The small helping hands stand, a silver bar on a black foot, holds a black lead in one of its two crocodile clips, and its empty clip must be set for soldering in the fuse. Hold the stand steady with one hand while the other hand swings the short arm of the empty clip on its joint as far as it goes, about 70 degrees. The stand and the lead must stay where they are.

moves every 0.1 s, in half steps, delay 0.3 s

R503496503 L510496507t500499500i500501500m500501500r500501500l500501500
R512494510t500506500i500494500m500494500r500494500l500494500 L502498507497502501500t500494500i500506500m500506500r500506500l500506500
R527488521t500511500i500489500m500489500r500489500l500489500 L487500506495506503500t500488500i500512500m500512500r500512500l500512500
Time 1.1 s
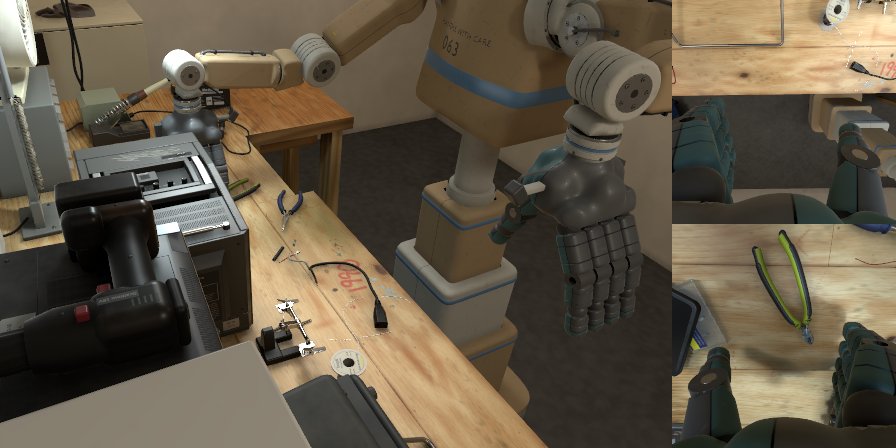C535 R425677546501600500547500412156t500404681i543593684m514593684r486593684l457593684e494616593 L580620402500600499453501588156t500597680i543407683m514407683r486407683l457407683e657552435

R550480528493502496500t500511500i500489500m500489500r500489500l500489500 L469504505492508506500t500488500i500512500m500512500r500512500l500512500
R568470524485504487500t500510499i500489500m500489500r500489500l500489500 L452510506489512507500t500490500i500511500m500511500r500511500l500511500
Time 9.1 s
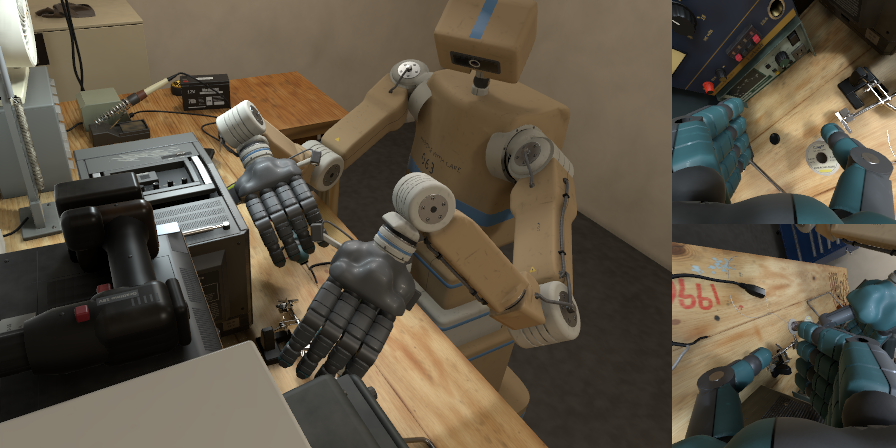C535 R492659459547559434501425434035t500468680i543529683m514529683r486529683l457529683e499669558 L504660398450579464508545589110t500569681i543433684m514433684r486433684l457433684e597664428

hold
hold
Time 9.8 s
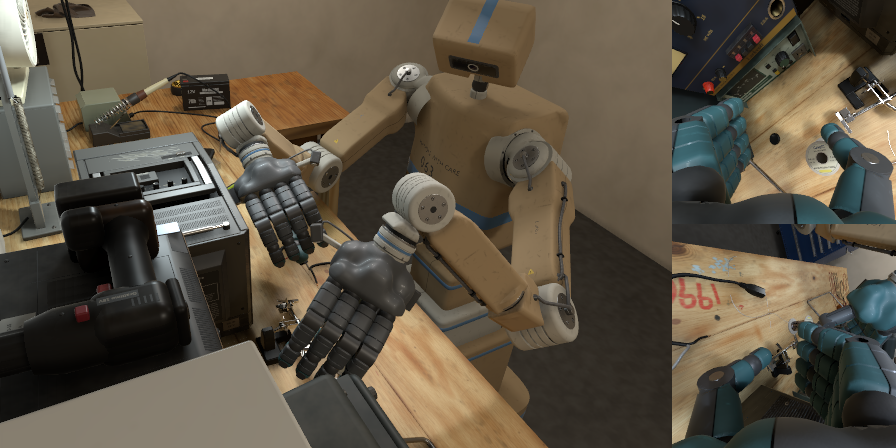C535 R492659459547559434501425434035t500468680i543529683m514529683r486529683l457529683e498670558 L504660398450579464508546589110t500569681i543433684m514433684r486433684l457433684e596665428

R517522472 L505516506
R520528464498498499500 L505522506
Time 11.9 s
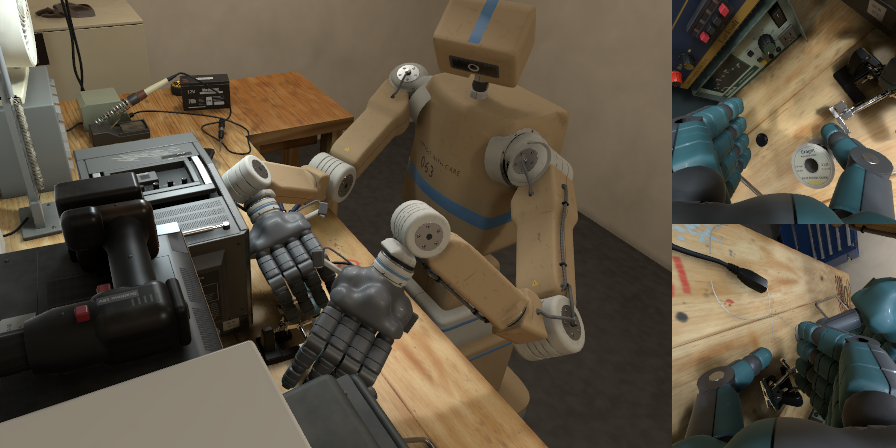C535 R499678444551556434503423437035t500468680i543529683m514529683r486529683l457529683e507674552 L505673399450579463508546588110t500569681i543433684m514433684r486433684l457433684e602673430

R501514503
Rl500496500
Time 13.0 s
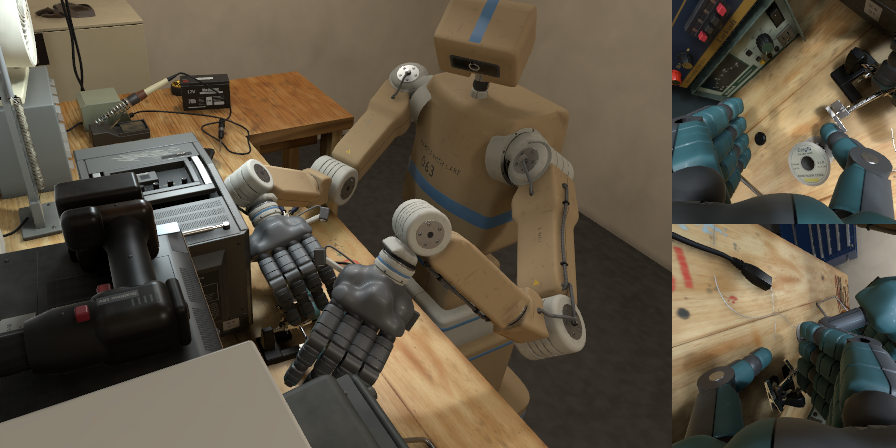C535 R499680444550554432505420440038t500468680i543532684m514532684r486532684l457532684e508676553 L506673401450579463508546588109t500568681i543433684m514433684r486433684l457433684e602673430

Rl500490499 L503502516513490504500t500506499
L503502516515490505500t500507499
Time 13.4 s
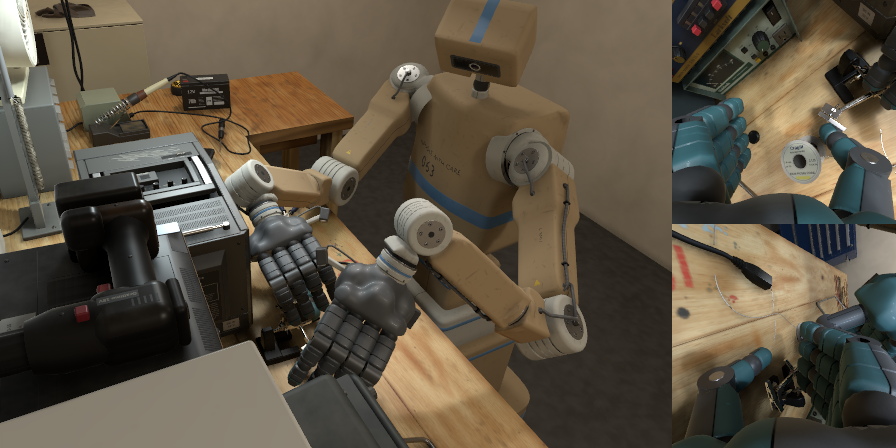C535 R499681444550554432505420440038t500468680i543532684m514532684r486532684l457532684e508677553 L507674403451580466505542591108t500566681i543433684m514433684r486433684l457433684e603673430

Rl500489498 Lt500508499
Rl500488498 L496496505503498503500
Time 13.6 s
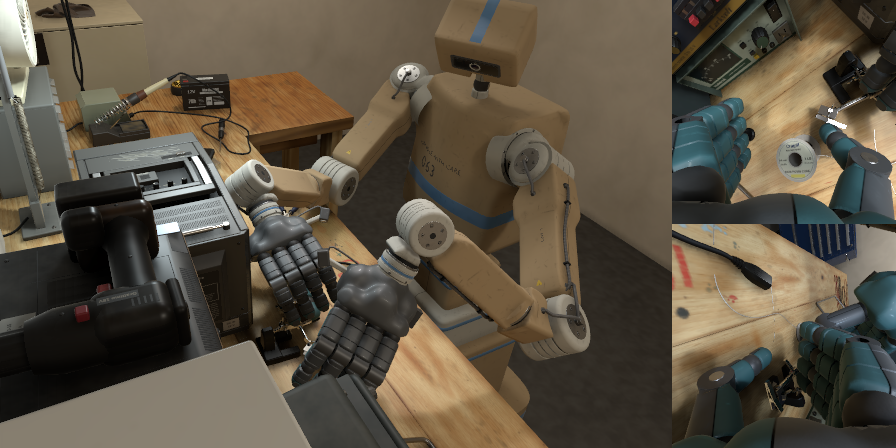C535 R499681444550554432505420440038t500468680i543532684m514532684r486532684l457532684e508677553 L507675403451581468502538592108t500567681i543433684m514433684r486433684l457433684e604673429

Lt500507499
Rl500487498
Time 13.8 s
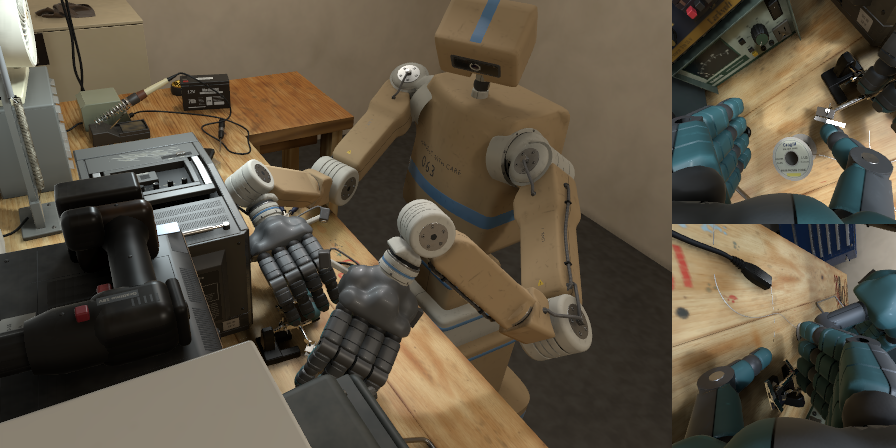C535 R499680444550554432505420440038t500468680i543532684m514532684r486532684l457532684e508677553 L508675404451582470499535594109t500568681i543433684m514433684r486433684l457433684e604673429

L496496505t500505499
L499498510506494502500t500504499
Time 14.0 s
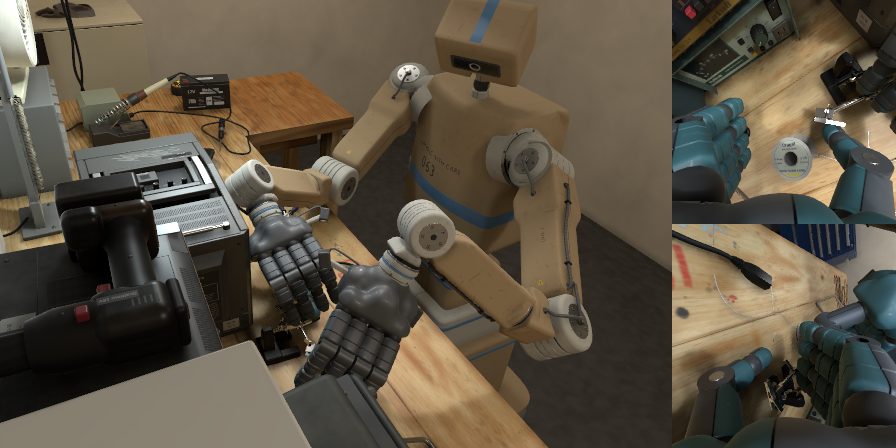C535 R499680444550554432505420441038t500468680i543532684m514532684r486532684l457532684e508677553 L508675404451582470499534594111t500570680i543433684m514433684r486433684l457433684e604672429

R503520503l500486497 L500500513510492503500t500503499
L500500515510490503500
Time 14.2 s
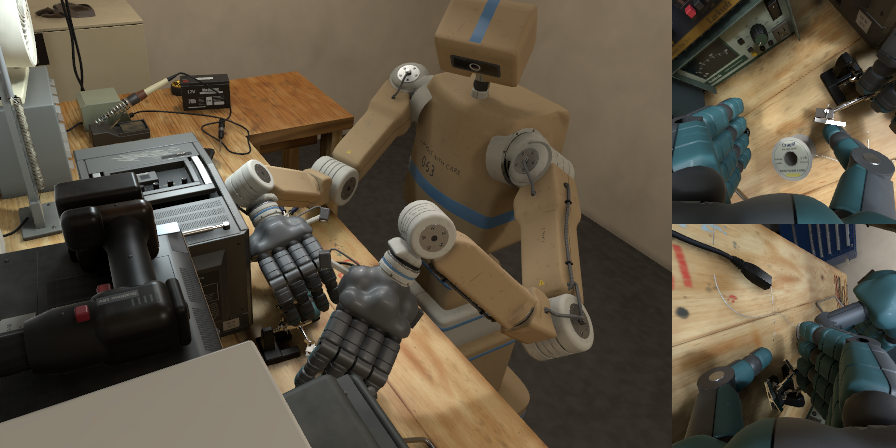C535 R499680444550554432505420441038t500468680i543532684m514532684r486532684l457532684e508677553 L508675404451582470499534594113t500572680i543433684m514433684r486433684l457433684e605672429

L498500514510490503500t500501500
R501520503l500485497 L496498511510492503500t500499500
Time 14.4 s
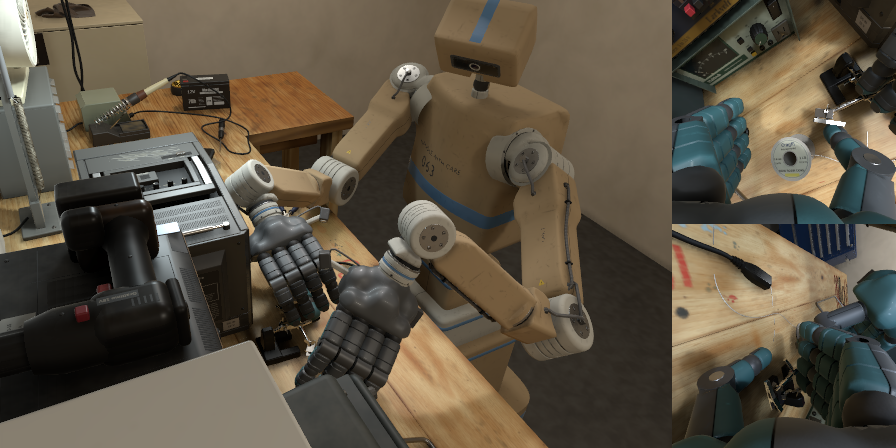C535 R499680444550554432505420441037t500468680i543531684m514531684r486531684l457531684e508677553 L508676405451582471498532595114t500573680i543433684m514433684r486433684l457433684e605672429

L497498510508494502500
Lt500499500
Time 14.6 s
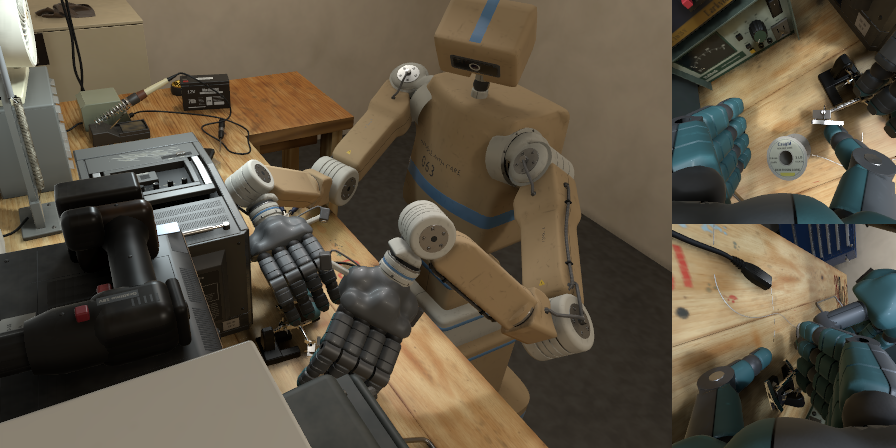C535 R499680444550554432505420441037t500468680i543531684m514531684r486531684l457531684e508677553 L508676406451583472495529596115t500574680i543433684m514433684r486433684l457433684e605673429

Rl500484496 Lt500499501
hold
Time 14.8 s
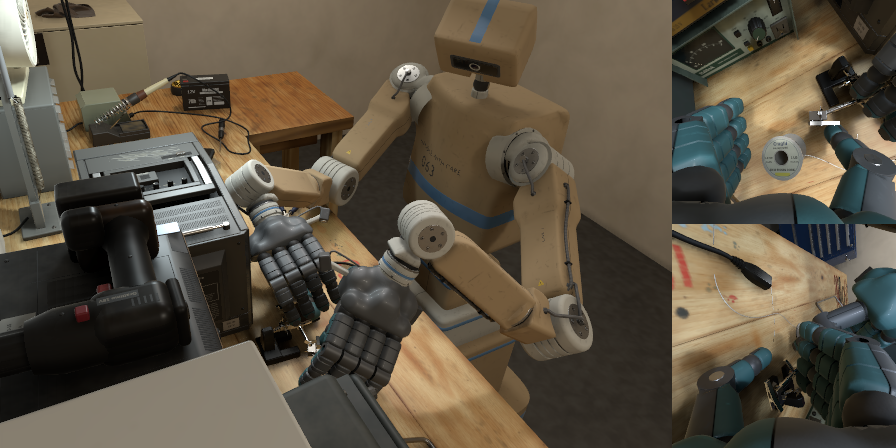C535 R499680444550554432505420441037t500468680i543531684m514531684r486531684l457531684e508677553 L508677407451584474493526596115t500573680i543433684m514433684r486433684l457433684e605673429

Rl500483496 Lt500499501
L497494503t500499500
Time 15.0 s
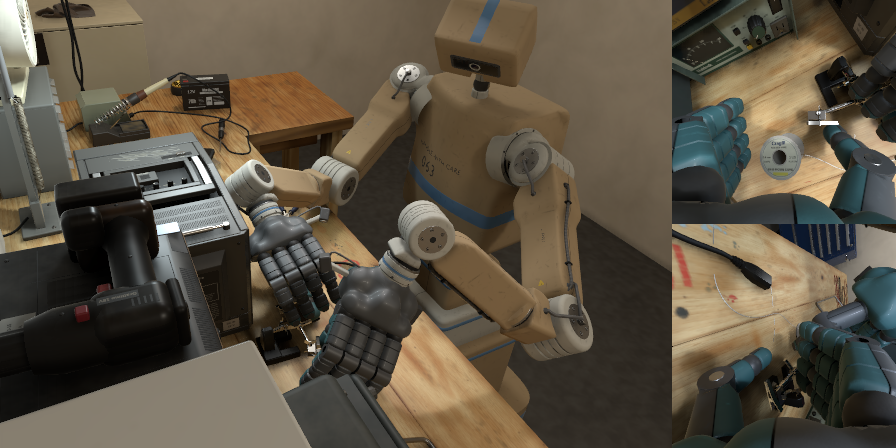C535 R499680444550554432505420441037t500468680i543531684m514531684r486531684l457531684e508677553 L508677407452584475492524597113t500572680i543433684m514433684r486433684l457433684e605673429

Rl500483496 L505494506
R503518503 L511492506t500499500
R503504503l500482496 L516482503
R503488503 L517466499
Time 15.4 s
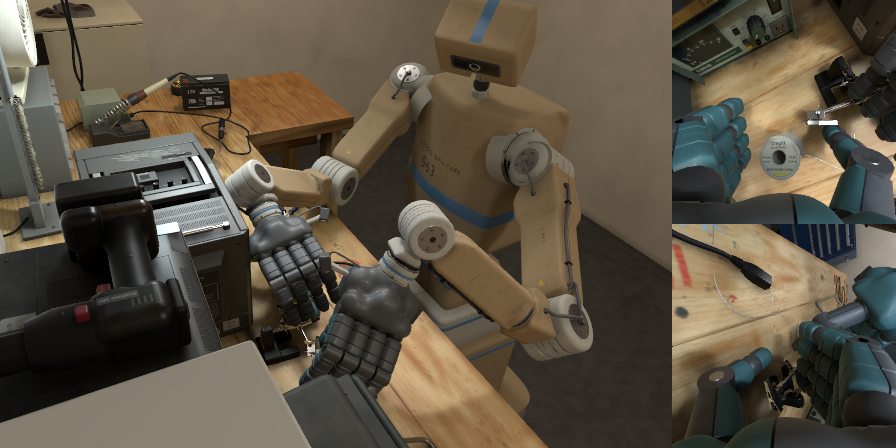C535 R499680444550554432505420441037t500468680i543531684m514531684r486531684l457531684e508677553 L508677408452584475492524597112t500571680i543433684m514433684r486433684l457433684e605673429

R502464507l500482495 L517442499
R500442515507502498500t500497500i500503500m500503500r500503500l500486496 L519424500497502501500
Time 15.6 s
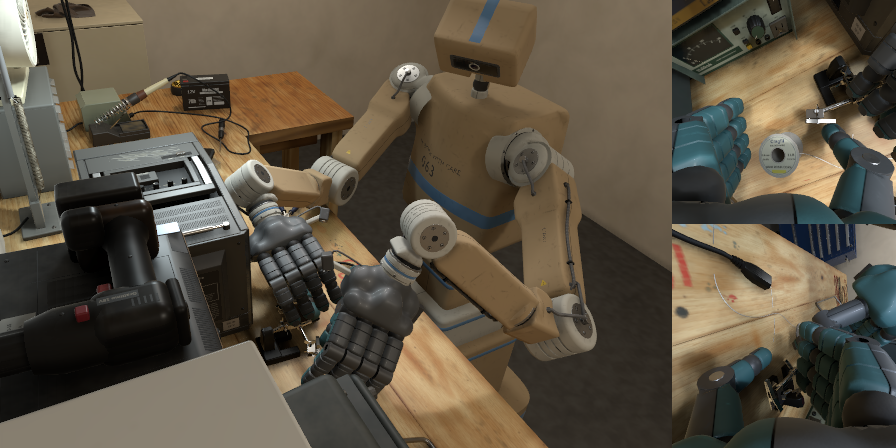C535 R499680444550554432505420441037t500468680i543531684m514531684r486531684l457531684e508677553 L509677408451584475492524597111t500570680i543433684m514433684r486433684l457433684e606672429

R492424533506504500500t500493500i500509500m500509500r500509500l500501499 L524414503
R486424552506504502500t500498500i500505500m500505500r500505500l500502500 L530414505496502499500
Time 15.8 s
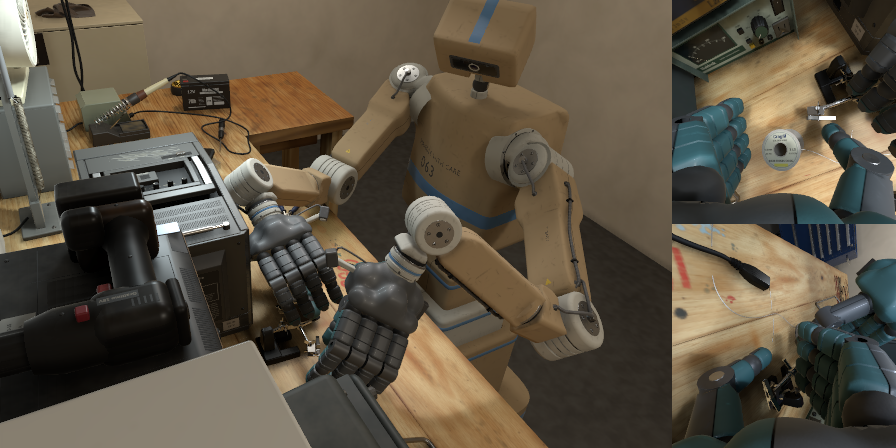C535 R499679443550555433505421439035t500468680i543529684m514529684r486529684l457529684e508675552 L511674408451584475491524597111t500570680i543433684m514433684r486433684l457433684e608669428

R476430568505504504500t500494500i500509500m500509500r500509500l500508500 L536420505496502499500
R473438573504504501500t500490500i500511500m500511500r500511500l500511500 L537432508496502499500
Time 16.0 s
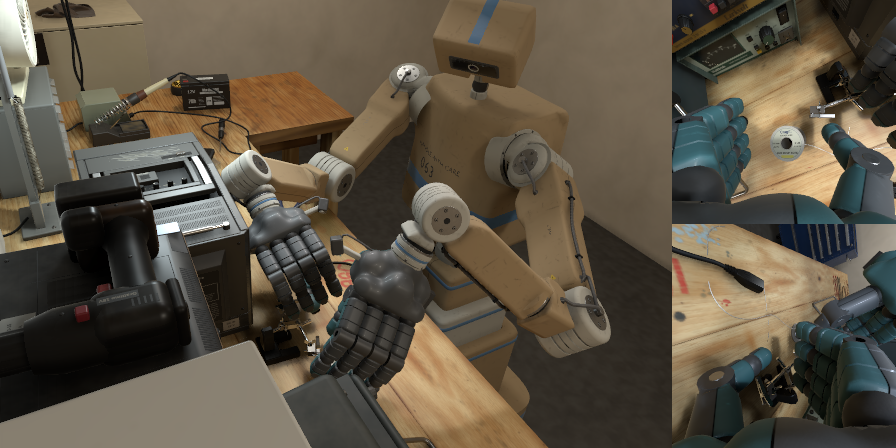C535 R498674444550556434504422437033t500468680i543526683m514526683r486526683l457526683e506672552 L512666407451583475491524597111t500570680i543433684m514433684r486433684l457433684e609663426

R476456564502502501500t500485500i500516500m500516500r500516500l500516500 L535450509498502499500
R482474549502500501500t500487500 L527468508498502499500
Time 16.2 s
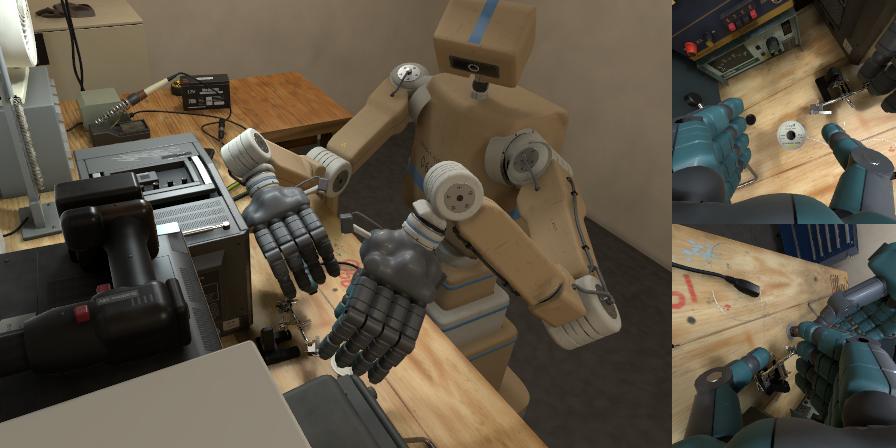C535 R497668448549557434503423436039t500465680i543530683m514530683r486530683l457530683e503670553 L515659407450583474492525596111t500570680i543433684m514433684r486433684l457433684e610656424

R492488527 L516484503
hold
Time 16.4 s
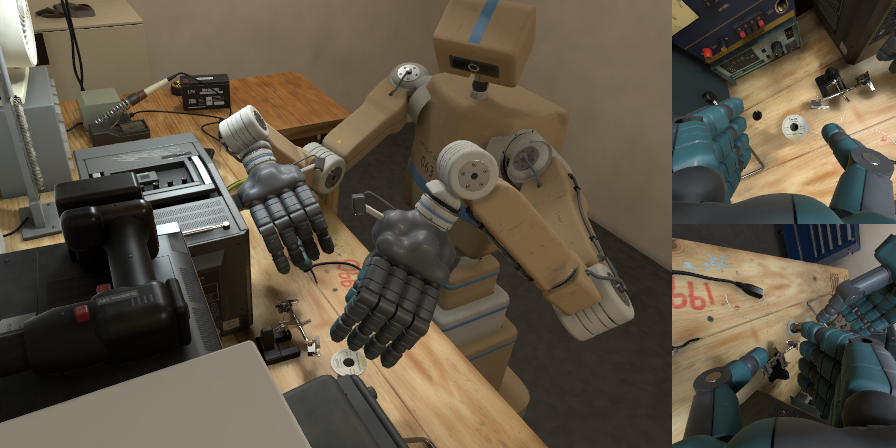C535 R493659457546559434503425434048t500462680i543536683m514536683r486536683l457536683e499669557 L520649408451583473493527596111t500570680i543433684m514433684r486433684l457433684e613650423

hold
R501498503500500500500 L503498505
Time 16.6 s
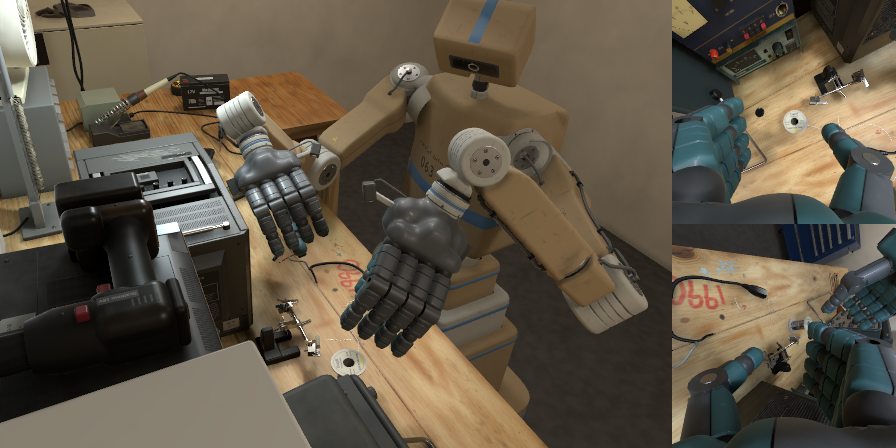C535 R491656463546560434503425434065t500454681i543545683m514545683r486545683l457545683e496669559 L523646409451583473494528596111t500570680i543433684m514433684r486433684l457433684e616646423

hold
hold
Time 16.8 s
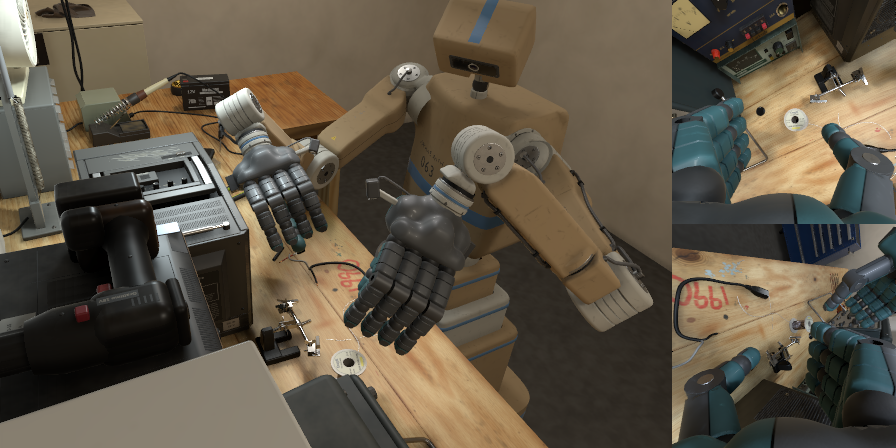C535 R490656464546560435503425433071t500450680i543547683m514547683r486547683l457547683e496669560 L523645409451583473494528596111t500570680i543433684m514433684r486433684l457433684e617645423

hold
R503496505
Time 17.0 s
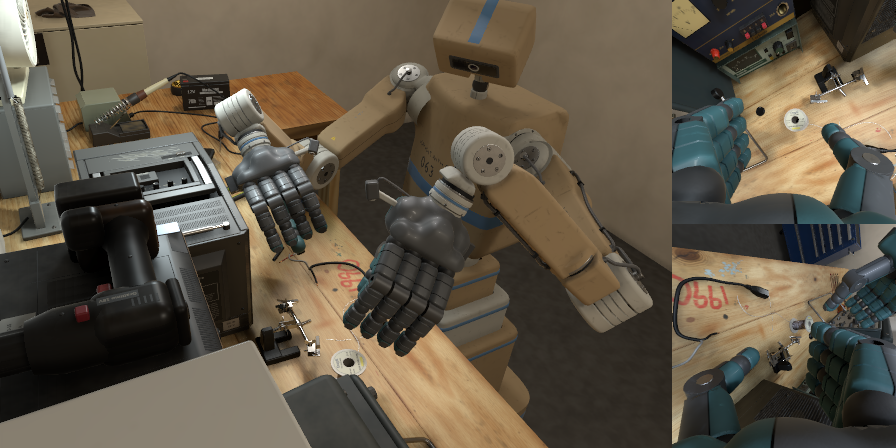C535 R490656463546560435503426433072t500450680i543547683m514547683r486547683l457547683e496669560 L523646409451583473494528596111t500570680i543433684m514433684r486433684l457433684e617645423

R503494505
R503494505
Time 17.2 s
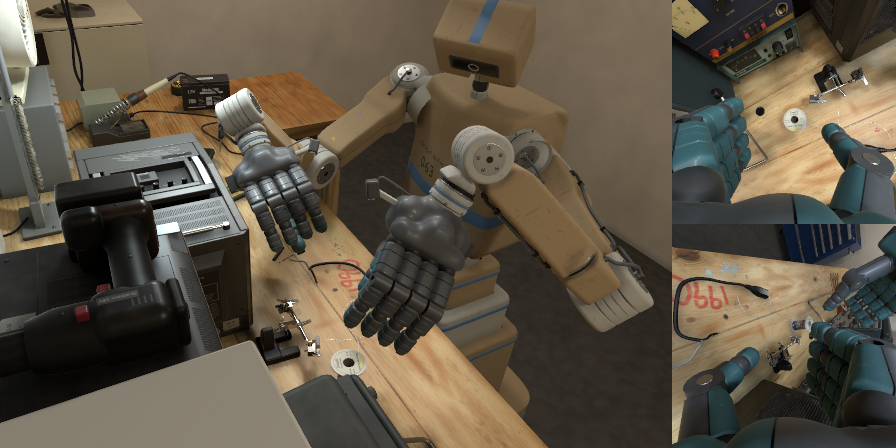C535 R490656463546560435503426433072t500449680i543547683m514547683r486547683l457547683e496669560 L523645409451583473494528596111t500570680i543433684m514433684r486433684l457433684e617645423

hold
hold
hold
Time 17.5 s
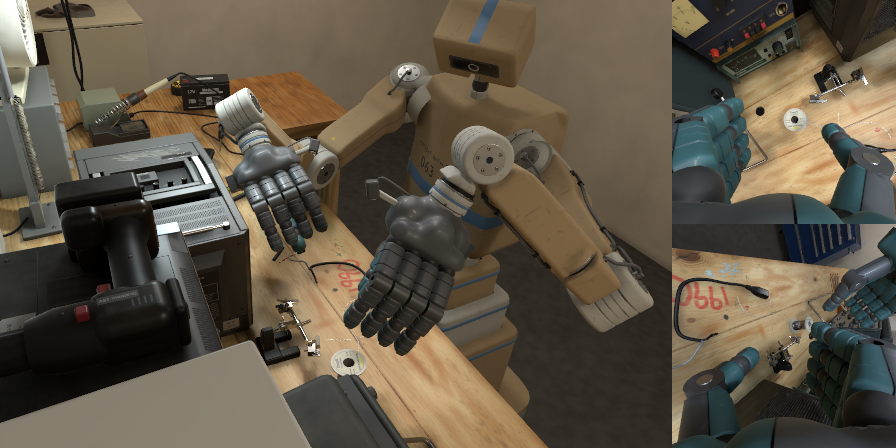C535 R490656464546560435503426433072t500449680i543547683m514547683r486547683l457547683e496669560 L523646409451583473494528596111t500570680i543433684m514433684r486433684l457433684e617645423

hold
hold
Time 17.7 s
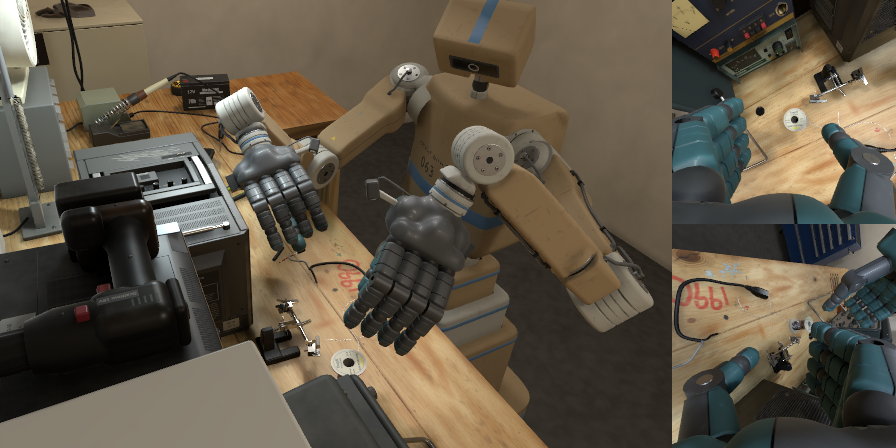C535 R491655464546560435503426433072t500449680i543547683m514547683r486547683l457547683e496669560 L523646409451583473494528596111t500570680i543433684m514433684r486433684l457433684e617645423

hold
hold
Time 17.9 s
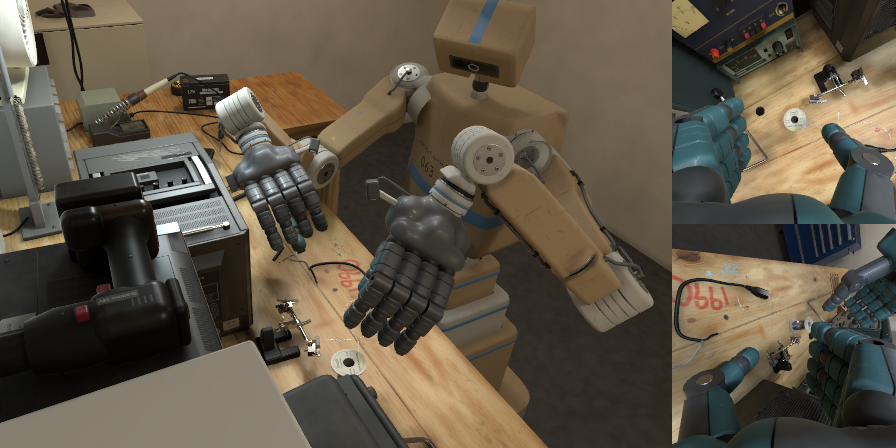C535 R490655464546560435503426433072t500449680i543547683m514547683r486547683l457547683e496669560 L523646409451583473494528596111t500570680i543433684m514433684r486433684l457433684e617645423

hold
hold
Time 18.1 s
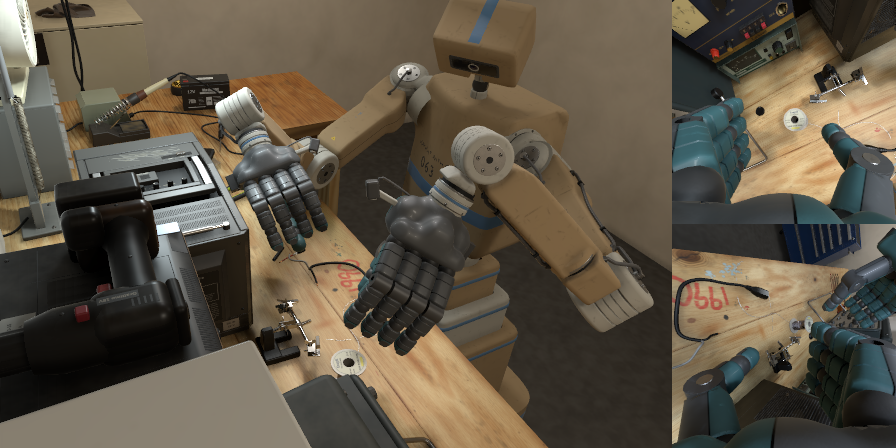C535 R490655464546560435503426433072t500449680i543547683m514547683r486547683l457547683e496669560 L523646409451583473494528596111t500570680i543433684m514433684r486433684l457433684e617645423

hold
hold
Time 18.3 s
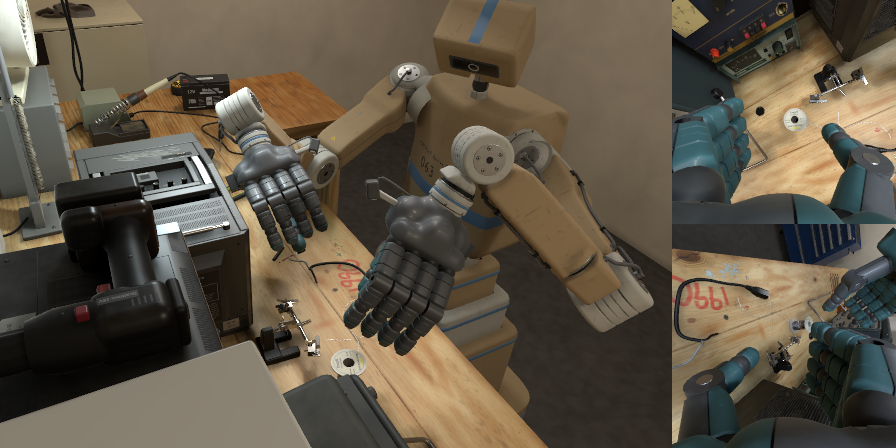C535 R490655464546560435503426433072t500449680i543547683m514547683r486547683l457547683e496669560 L523646409451583473494528596111t500570680i543433684m514433684r486433684l457433684e617645423

hold
hold
hold
hold
hold
hold
L501496503
done
